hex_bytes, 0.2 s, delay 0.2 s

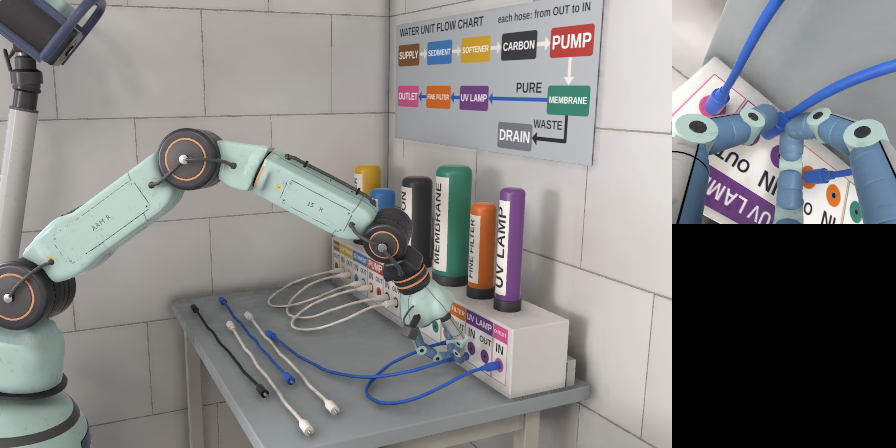R 203 462 1128, 47 88 10, -51 18 84, 6, tips 0 -14 145, 5 7 142, -5 9 144. Base. Camera 523, 0 20 98, 100 0 0

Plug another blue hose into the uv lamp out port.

800800800800800800DE68007E882482780D8337E780E833800800800
